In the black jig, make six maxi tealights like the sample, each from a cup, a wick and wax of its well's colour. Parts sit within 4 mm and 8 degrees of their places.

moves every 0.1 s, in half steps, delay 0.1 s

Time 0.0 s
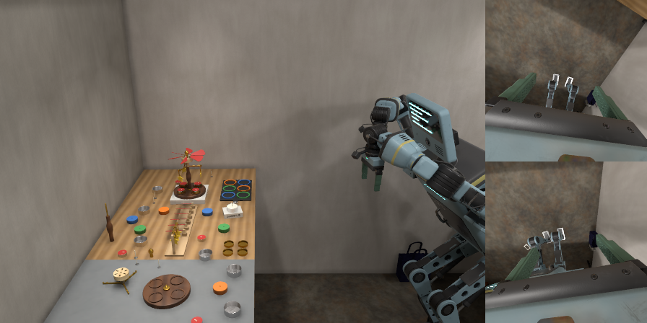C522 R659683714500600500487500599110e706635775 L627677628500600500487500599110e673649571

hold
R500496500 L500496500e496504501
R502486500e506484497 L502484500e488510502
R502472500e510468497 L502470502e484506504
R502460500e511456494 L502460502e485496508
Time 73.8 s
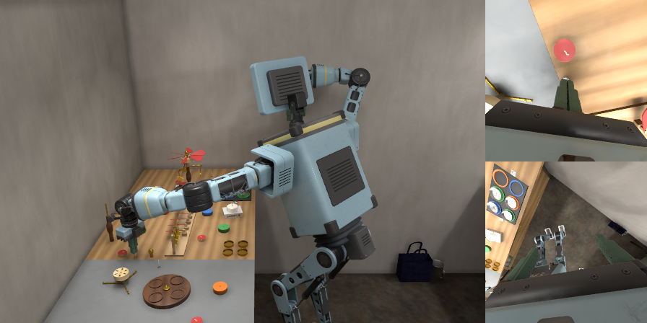C522 R567646769500600500573500568110e644596759 L383731599500600500553500584001e455661577

L512424514
L523416529
L533416545
L543424558
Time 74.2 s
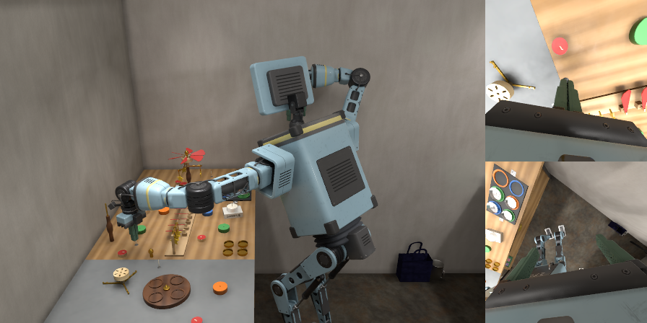C522 R567646769500600500573500568110e644596759 L386715604500600500554500584001e458660573

L549436565
L555448570
L559458578
L561468582
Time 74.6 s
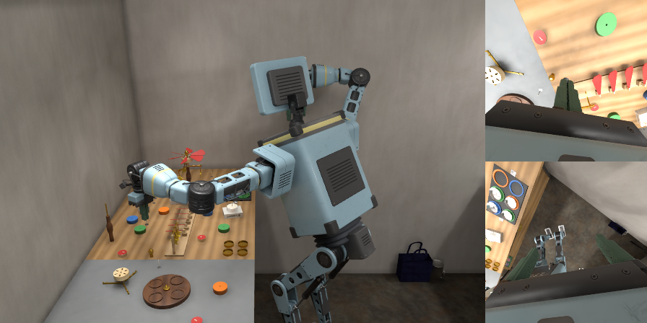C522 R567646769501600500573500568110e644596759 L397701618499600500553501584001e459659573

L563476583
L564484585
L566488585
L565494583
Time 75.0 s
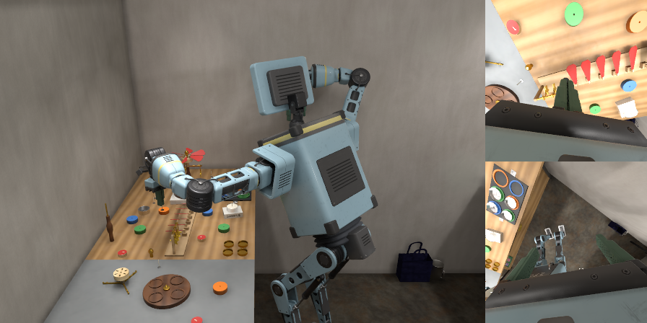C522 R567646769501600500573500568110e644596759 L411696636499600500553501584001e456658576

L566498585
Re500500500 L564502587e472484539
L564504585e472478545
L566504589
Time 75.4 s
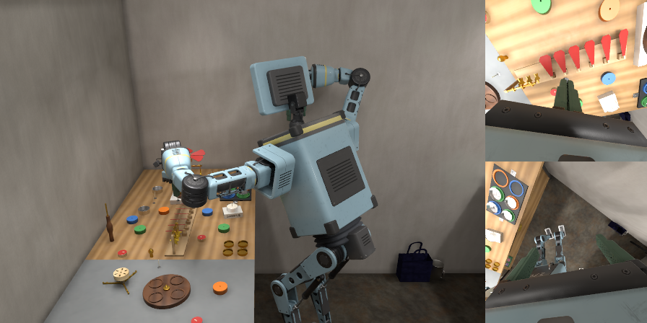C522 R567646769501600500573500568110e644596759 L425696654500600500553500585001e450655585

L568510587
L565512583
L563512583
L563514583e474480581
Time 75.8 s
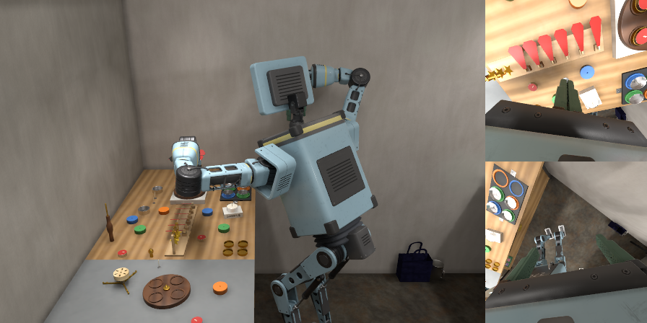C522 R567646769501600500573500568110e644596759 L440698674500600499554500584001e443652599

L564516585e477478585
L563516583
L563518583
L563520583
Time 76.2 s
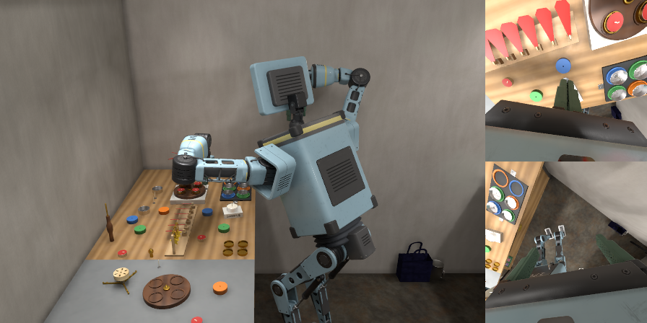C522 R567646769501600500573500568110e644596759 L454702692500600500554500584001e438648620

L563520581e497494598
L563520581e503492601
L561520582e512496601
L563524583e518504604
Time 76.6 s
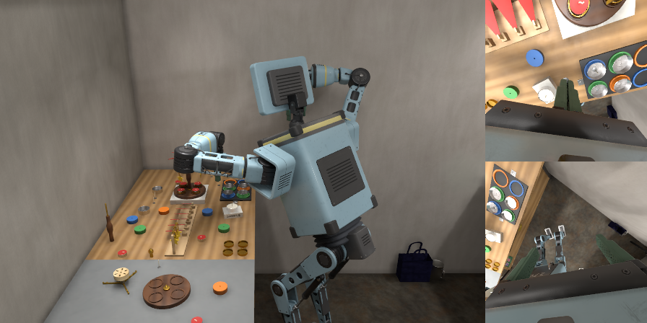C522 R567646769500600500573500568110e644596759 L468706710500600499554500584001e439647642

L563524581e523506600
L561524582
L561524582500500502500
L561526580
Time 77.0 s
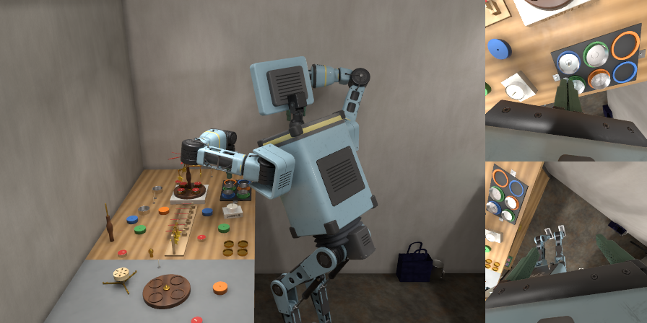C522 R567646769501600500573500568110e644596759 L481711729500600499553500585001e445649665

L558526574
L548526561502500500500e540510565
L533522545
L518522526
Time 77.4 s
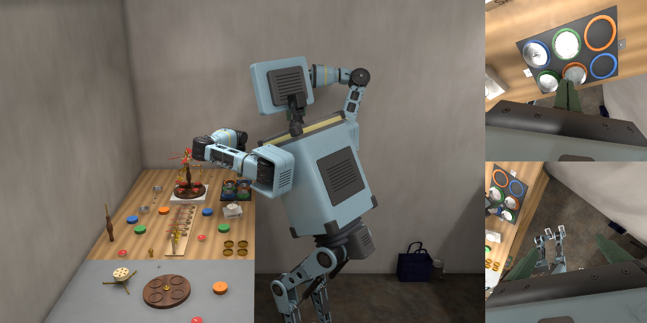C522 R567646769500600500573500568110e644595759 L493717744500600499553501585001e454652679

L510520511
L503512504
hold
L500502500
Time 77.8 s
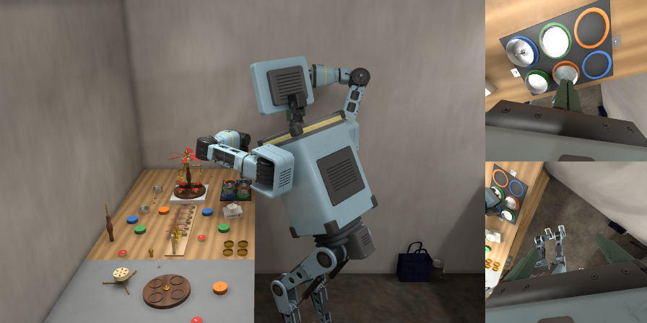C522 R567646769500600500573500568110e644596759 L495721746500600500553500585001e455654681

hold
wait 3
L500510500
L500524500
L502536500
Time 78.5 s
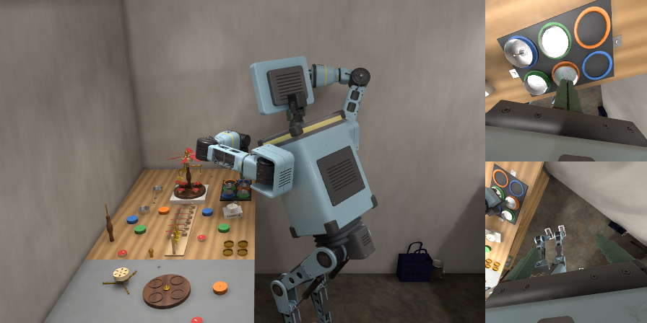C522 R567646769500600500573500568110e644596759 L495723746500600500553500585001e455655681

L502538500
L502532500
L500520500
L500510500
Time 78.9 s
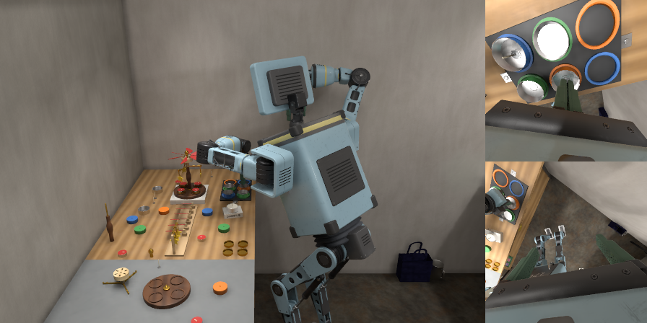C522 R567646769500600500573500568110e644596759 L495730746500600500553500585001e455659682

L500504500500500500517
L500502500
hold
hold
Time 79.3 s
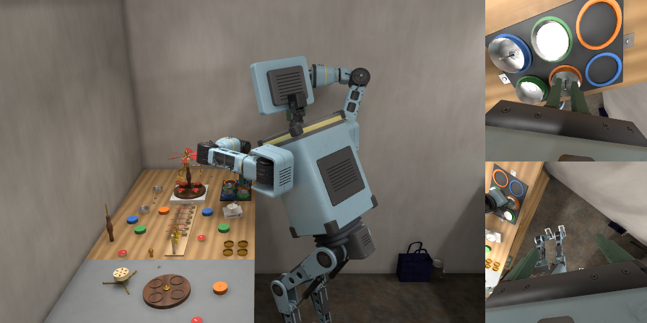C522 R567646769500600500573500568110e644596759 L495730746500600500553500585018e455660682

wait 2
L500486500
L497468494
L490448475500498500500e482464476
L481436452500496500516e469456454
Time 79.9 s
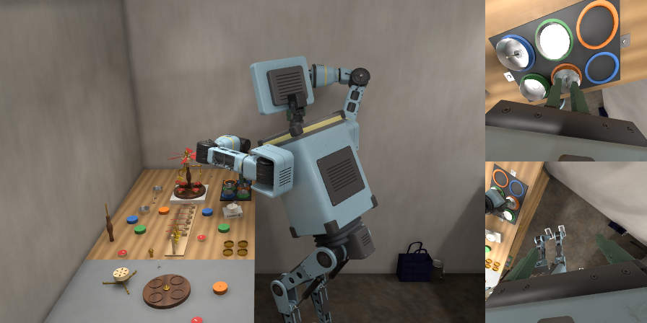C522 R567646769500600500573500568110e644596759 L494724744500600500553500585018e453656680

L471438430500494500500e460462435
L465444414500490500500e455466418
L461450407500484498500e458470409
L459452407500480498500e463474405
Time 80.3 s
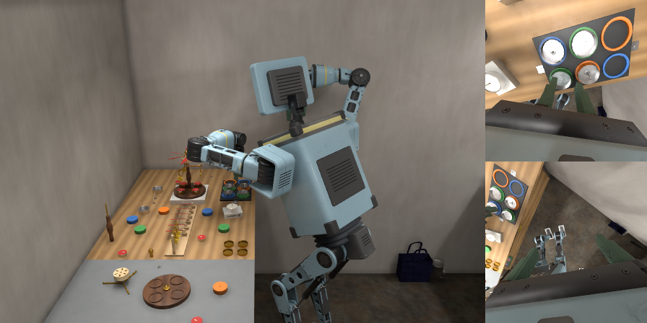C522 R567646769500600500573500568110e644596759 L487711726500600501546499589034e444648662

L459458407498478500500e466480400
L459458405498478500500e476482396
L459458405498478498500e481486390
L459460405498478500500e489490390
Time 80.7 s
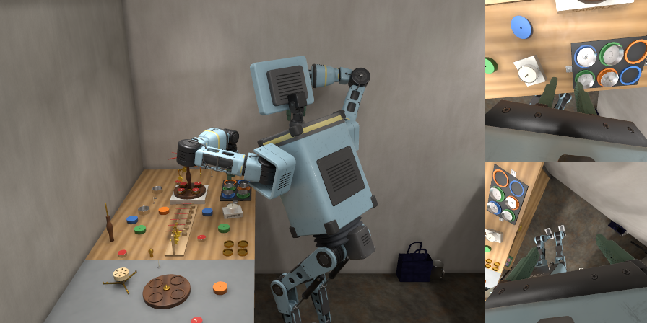C522 R567646769500600500573500568110e644596760 L478702706500600500531500595034e439644639

L459460405498476500500e496492385
L457462403500476500500
L456466401500476500500
L457466403498478500500
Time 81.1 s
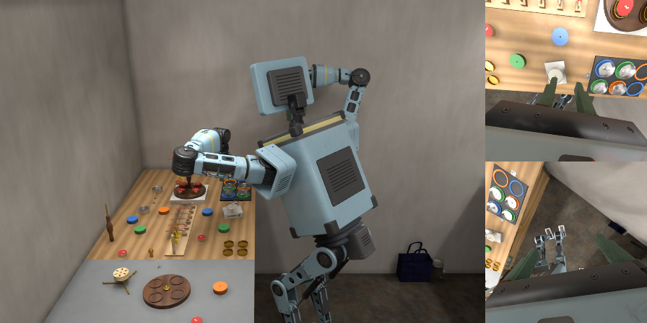C522 R567646769500600500573500568110e644596759 L469694684500600501514499599034e440644613

L455468404498478498500
L455472402498476498500
L453474402498476500500
L452476400498476500500
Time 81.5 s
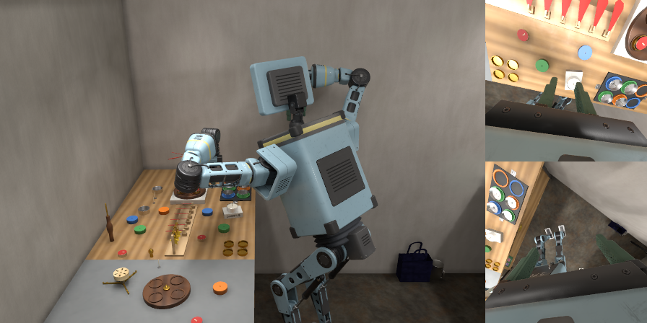C522 R567646769500600500573500568110e644596759 L459687663500600500496500600034e448651589

L450480400498478500500
L450484400498478500500
L448488401500476500500
L448494399500476500500
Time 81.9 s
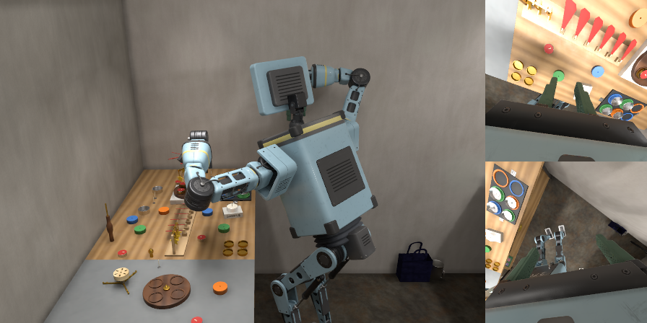C522 R567646769500600500573500568110e644596759 L449684641500600501479499598034e460660571

L448500401498478500500
L446506401498476500500e559510448
Re500498500 L444514401498476500500e565492451
L443522404498478500500e562480458
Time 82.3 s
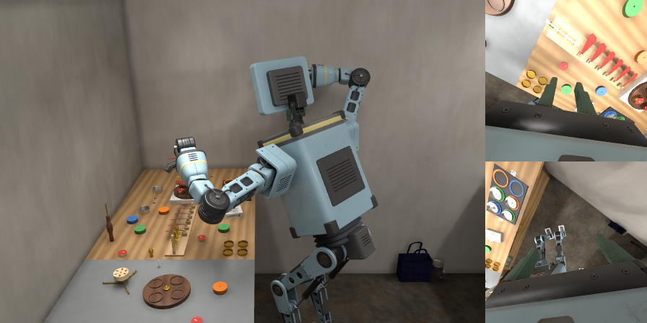C522 R567646769500600500573500568110e644596759 L438685620501600501462500593034e474663560

L443530408498478502500e557472465
L444540410498476502500e552458472
L446550415498476502500e543454479
L447560421498478502500e525468490
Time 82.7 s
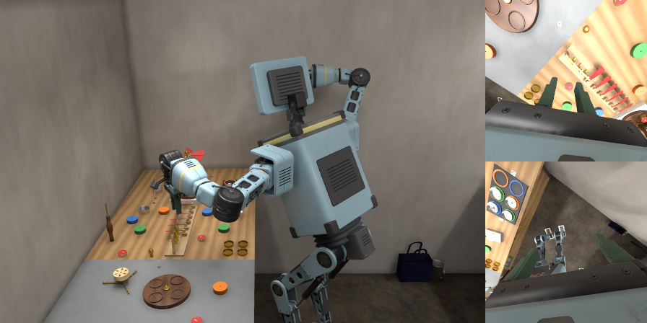C522 R567646769500600500573500568110e644596759 L426693601500600500447500585034e485655554

L449572429500478500500e510490497
L450580437500480500500e500502500
L453586445498484502500e490508503
L458588452498488502500e485510506
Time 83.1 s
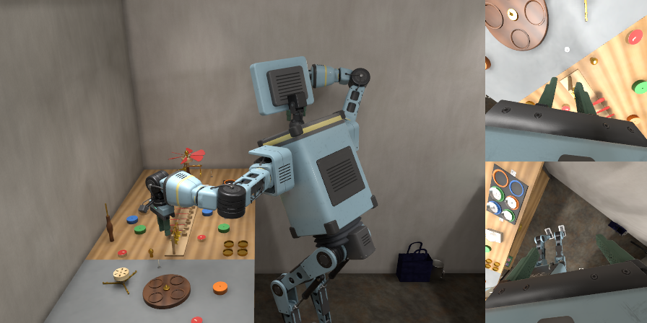C522 R567646769500600500573500568110e644596759 L416710586501600500435500576034e486654553

L466578465500492502500
L476564475
L488546486498498500500
L495530495
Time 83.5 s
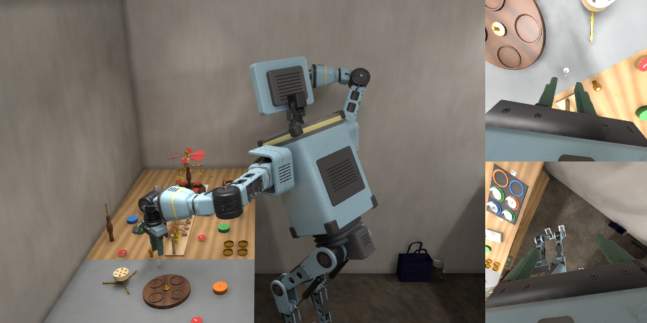C522 R567646769500600500573500568110e644596759 L411724580500600500432500573034e482656555

L498516498
hold
L500502500
hold
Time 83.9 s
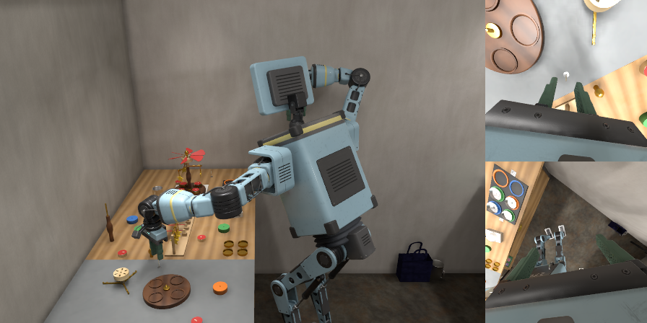C522 R567646769500600500573500568110e644596759 L410726580500600500432500573034e482656555

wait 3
L498508498500500500482
L498518498
L498526498
L498528498
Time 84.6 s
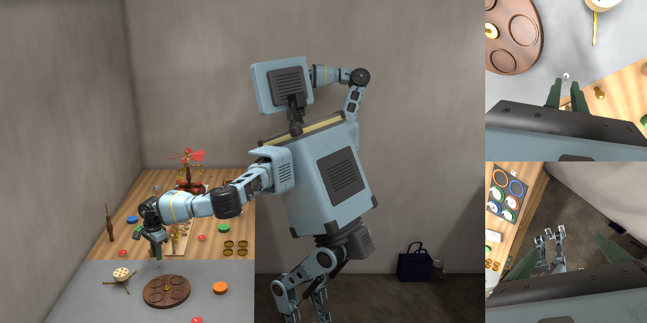C522 R567646769500600500573500568110e644596759 L410729580500600500432500573016e481656556

L498522500
L500514500
L500508500
hold
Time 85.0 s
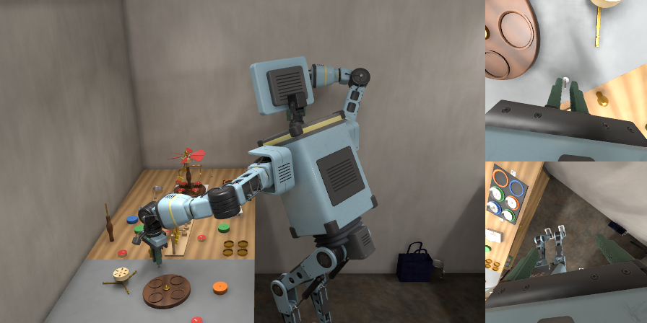C522 R567646769500600500573500568110e644596759 L410733580500600500432500573016e480656556

hold
L500500500500500500484
hold
hold
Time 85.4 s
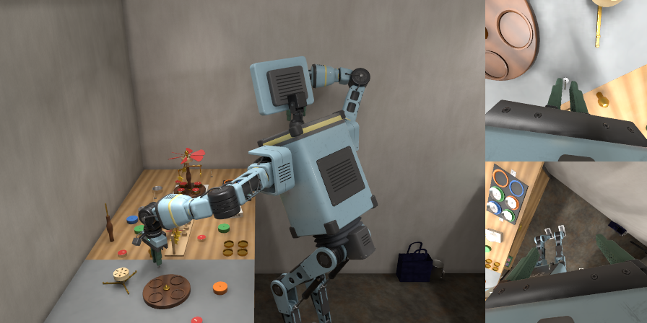C522 R567646769500600500573500568110e644596759 L410733580500600500432500573002e480656556

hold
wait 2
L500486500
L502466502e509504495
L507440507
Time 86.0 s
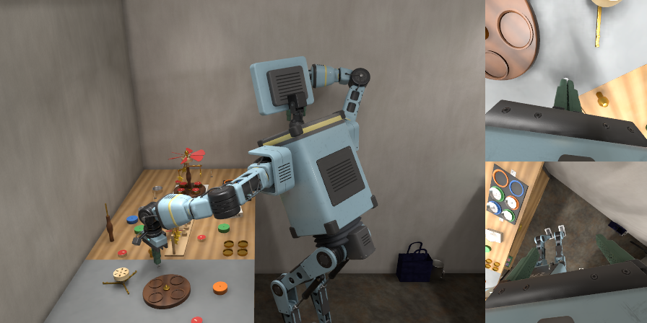C522 R567646769500600500573500568110e644596759 L410731580500600500432500573001e481657556

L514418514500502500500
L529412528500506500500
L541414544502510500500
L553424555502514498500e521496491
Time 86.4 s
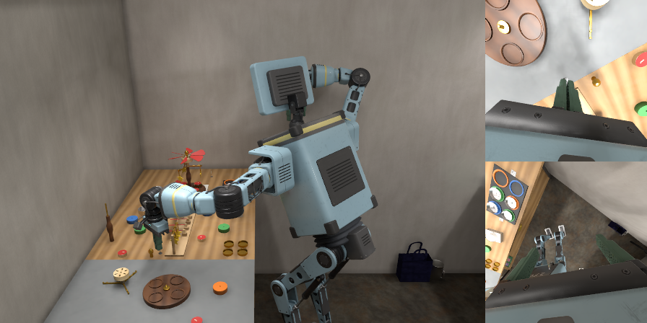C522 R567646769500600500573500568110e644596759 L415714585499600500434500575002e486654553

L558432562500516498500e513504494
L560446574500518500500
L561458582502520500500
L562470588502522498500
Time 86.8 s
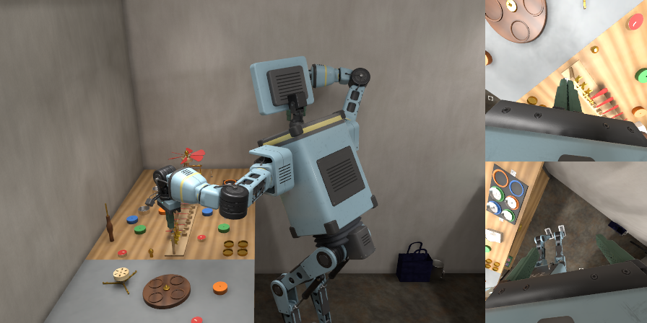C522 R567646769501600500573500568110e644596759 L427700599499600500444500583001e488654552

L561478592500522498500e472504512
L559488596500522498500e460506518
L557494596502522498500e451504526
L558500598502522498500e440506533
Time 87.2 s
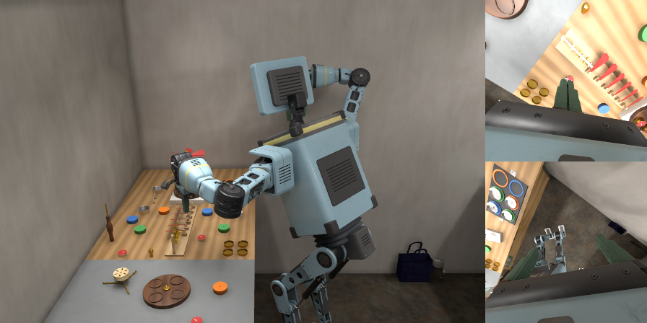C522 R567646769501600500573500568110e644596759 L440696619500600499459501591001e480654556

L556502599502520500500e432508543
L554506599502520500500e424508556
L551510597500520500500
L551512597500522498500
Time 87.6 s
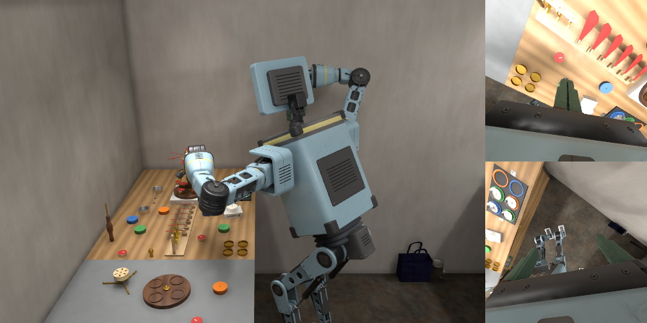C522 R567646769501600500573500568110e644596759 L452697640499600500473500596001e463656568

L551514597502522498500
L549516598502520500500
L550518600500520500500
L549520598500522500500e438518625
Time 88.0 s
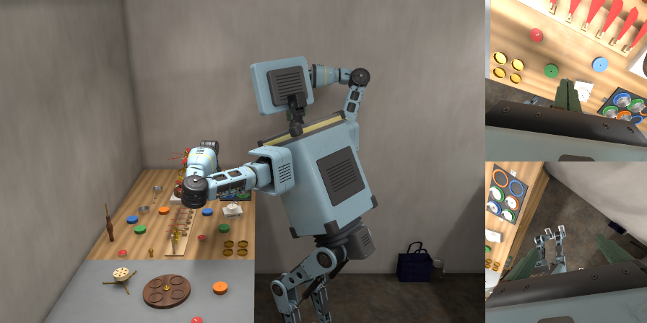C522 R567646769501600500573500568110e644596759 L463700662500600500489500599001e446660592

L549522598502522500500e453514627
L547522596502520500500e467516630
L547524598500520500500e475520629
L547526598500522500500
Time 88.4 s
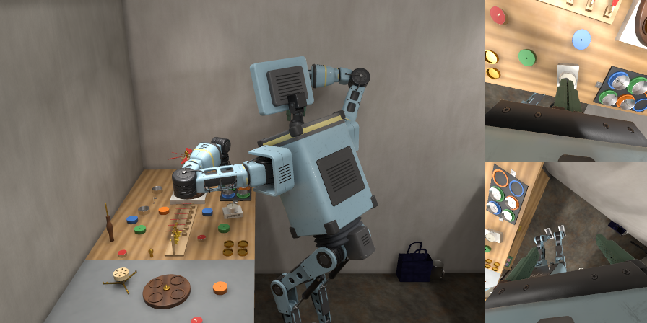C522 R567646769500600500573500568110e644596759 L474705683500600500505500600001e437664621

L545526596502522500500
L545526596502520500500
L545528596502520500500
L545530596500516500500
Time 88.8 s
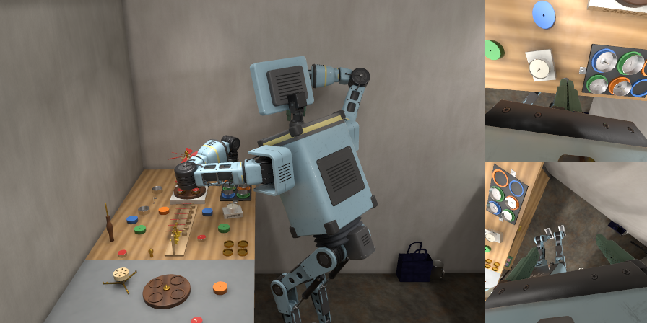C522 R567646769501600500573500568110e644596759 L484710705500600499521501598001e439669647

L545530592500512500500
L536528575502508500500e530510574
L525526557502504500500e524506553
L513524534502502500500
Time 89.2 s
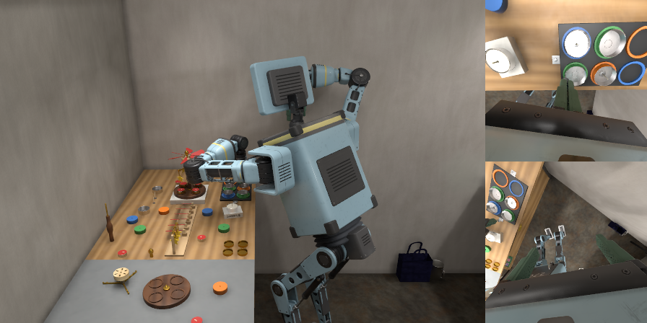C522 R567646769500600500573500568110e644596759 L493717723500600499529501596001e445672665

L506522515
L503514504
L500506502
hold
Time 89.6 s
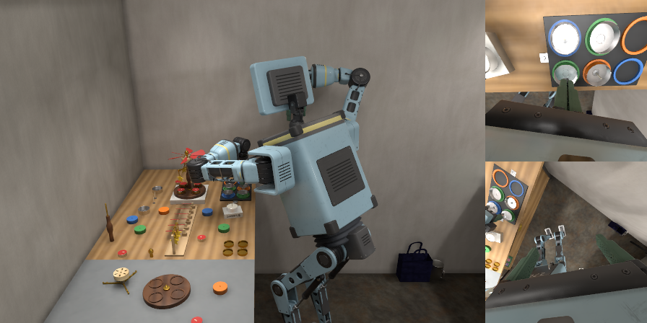C522 R567646769500600500573500568110e644596759 L494721726500600500529500596001e447674666

hold
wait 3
L500512498
L498524498
L498534498
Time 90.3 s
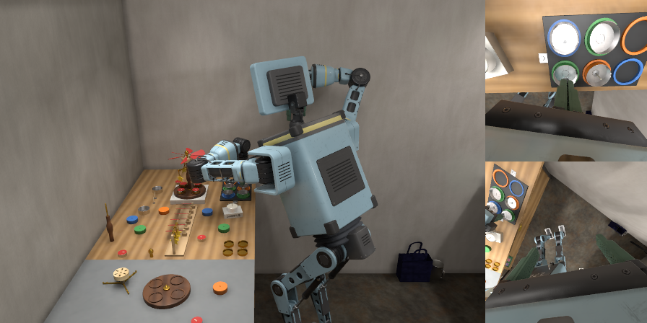C522 R567646769500600500573500568110e644596759 L494722726500600500529500596001e447675666

L498538498
L500532500
L500520500
L500510500
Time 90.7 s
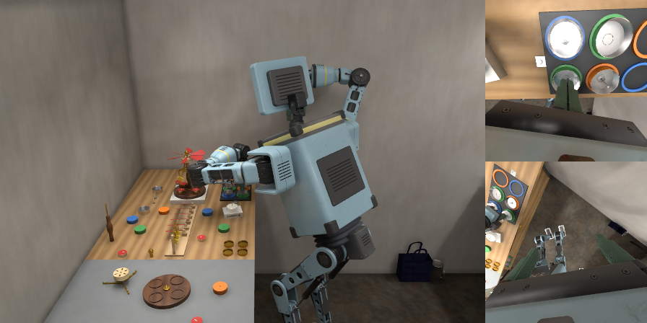C522 R567646769500600500573500568110e644596759 L494730726500600500529500596001e447679665

L500504500500500500517
hold
hold
hold
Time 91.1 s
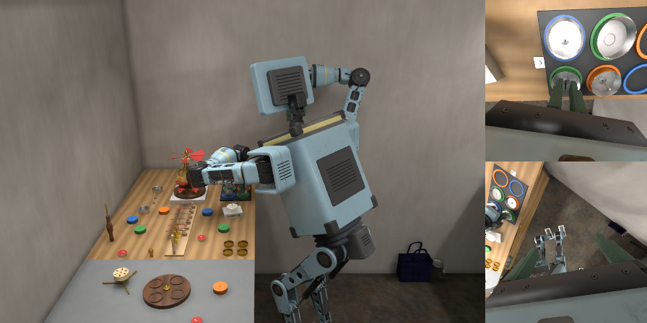C522 R567646769500600500573500568110e644596759 L494730726500600500529500596018e447679665

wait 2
L500486500
L496472499
L474462488500498500500
L446458476500496500540
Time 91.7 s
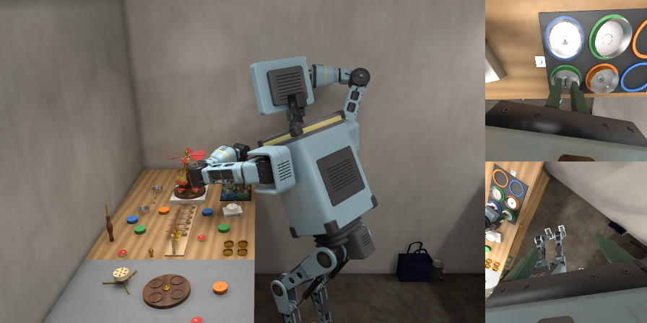C522 R567646769500600500573500568110e644596759 L493726726500600500529500596018e446676663

L420470466500490500540e467474432
L406488456500486500540e469480420
L405496446500486500531e474488409
L411500437500486500500e479492406
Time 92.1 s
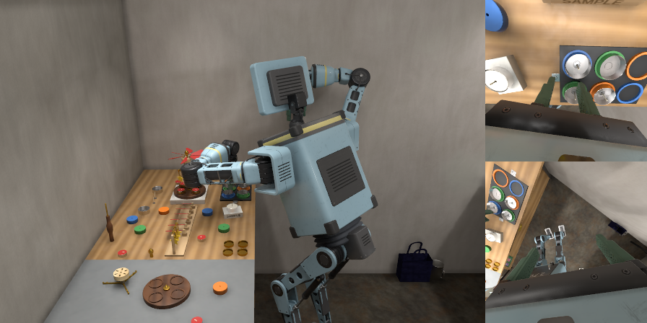C522 R567646769500600500573500568110e644596759 L475721717500600500521500598056e439672646

L420500425498486500500e484490399
L432500415498486500500
L442502410500486500500
L454506410500486500500
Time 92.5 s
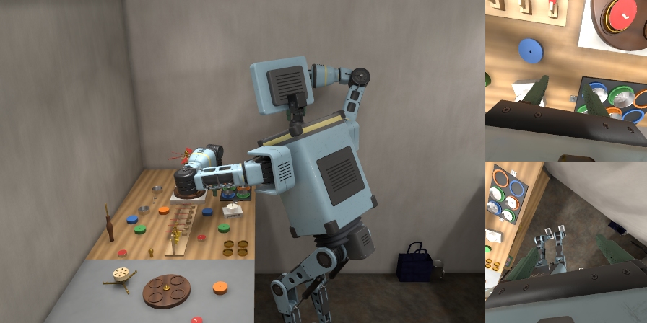C522 R567646769500600500573500568110e644596760 L458721700500600500511500599066e438670623

L464510423500490500500
L473516443500494500500
L485520468
L494520487498498500500
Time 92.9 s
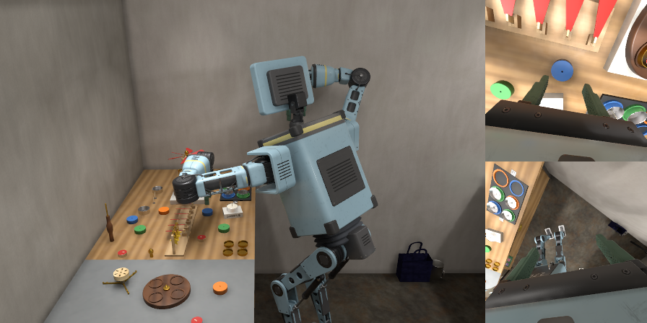C522 R567646769500600500573500568110e644596760 L451724685500600501504499600066e440670608

L498514498
L500508500
hold
hold
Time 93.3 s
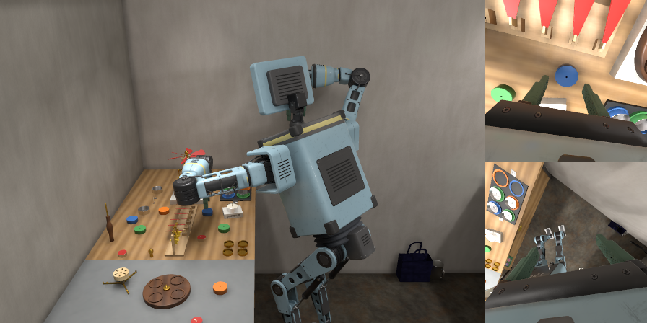C522 R567646769500600500573500568110e644596759 L451727684500600500504500600066e440670608

hold
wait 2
L498512502500500500497
L498524502
L500536502500500500497
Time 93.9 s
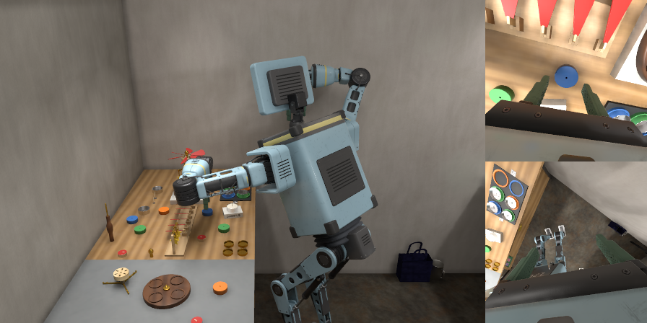C522 R567646769500600500573500568110e644596759 L451729685500600500504500600063e440671608

L500542500
L500532500
L498516500e498496502
Le498494502
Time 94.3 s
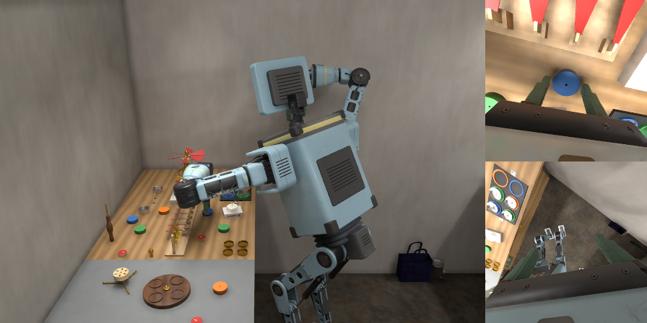C522 R567646769500600500573500568110e644596759 L450736685500600500504500600061e440673609

L500500500
hold
L500500500500500500497
L500500500
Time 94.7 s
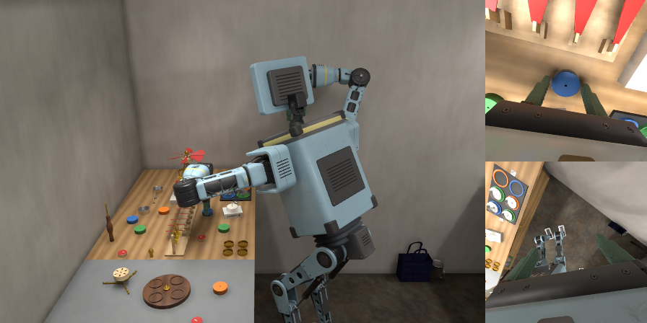C522 R567646769500600500573500568110e644596759 L450736685500600500504500600058e440673609

L500500500500500500497
hold
L500500500500500500497
hold
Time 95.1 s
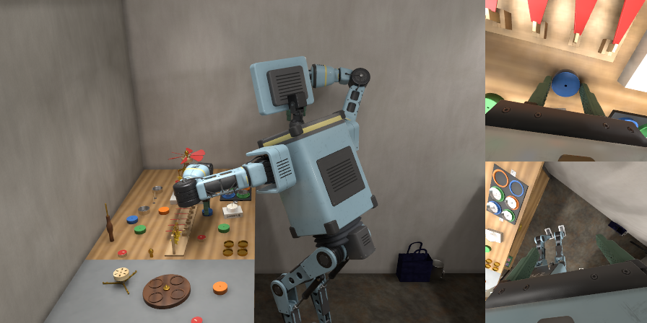C522 R567646769500600500573500568110e644596759 L450736685500600500504500600052e440673609

L500500500500500500497
hold
L500500500500500500497
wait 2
L500488500
L502474502
L505452507500502500500
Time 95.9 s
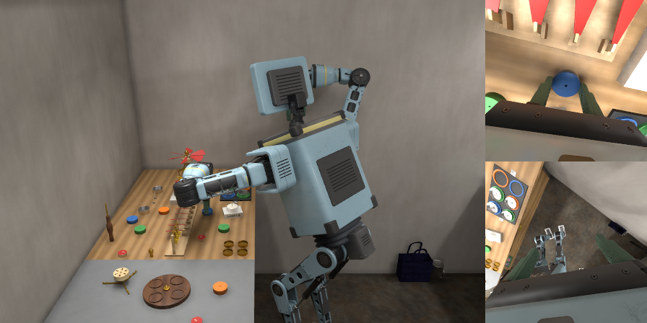C522 R567646769500600500573500568110e644596759 L451733685500600500504500600051e440672609

L509434519
L523438541500508500500
L538452565500512500500
L546472578500514500500e490500593
